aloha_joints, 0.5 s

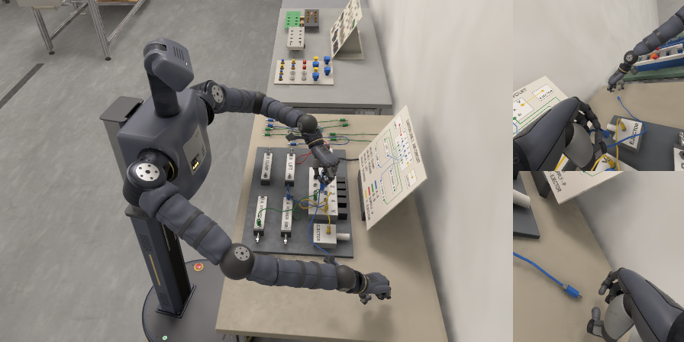R joints 66 20 -89 43 98 -24 -37, 738 -136 31, 23 -1 -97, 69 71 15, 13, tips 18 27 107, 18 67 108, 6 43 74, -10 41 66, -21 39 60. L joints 26 55 -31 116 70 -48 8, 509 170 189, 8 -38 -92, -81 51 -28, 0, tips 18 -36 106, 19 -55 108, 7 -45 63, -11 -43 56, -22 -42 51. Torso joints 749. Base. Camera 649 -961 1250, -24 71 -66, 96 29 -4
[0.453, 0.965, -0.549, 2.023, 1.228, -0.831, 0.147, 0.00, 0.018, -0.036, 0.106, 0.019, -0.055, 0.108, 0.007, -0.045, 0.063, -0.011, -0.043, 0.056, -0.022, -0.042, 0.051, 1.158, 0.348, -1.549, 0.745, 1.709, -0.420, -0.653, 0.14, 0.018, 0.027, 0.107, 0.018, 0.067, 0.108, 0.006, 0.043, 0.074, -0.010, 0.041, 0.066, -0.021, 0.039, 0.060, 0.749, 0.000, 0.000, 0.000]

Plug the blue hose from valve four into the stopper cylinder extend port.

[0.454, 0.965, -0.549, 2.023, 1.229, -0.831, 0.147, 0.00, 0.018, -0.041, 0.104, 0.019, -0.050, 0.105, 0.007, -0.045, 0.063, -0.011, -0.043, 0.056, -0.021, -0.042, 0.051, 1.172, 0.344, -1.589, 0.758, 1.697, -0.420, -0.615, 0.14, 0.018, 0.027, 0.107, 0.018, 0.067, 0.108, 0.007, 0.044, 0.074, -0.010, 0.041, 0.066, -0.021, 0.039, 0.059, 0.749, 0.000, 0.000, 0.000]
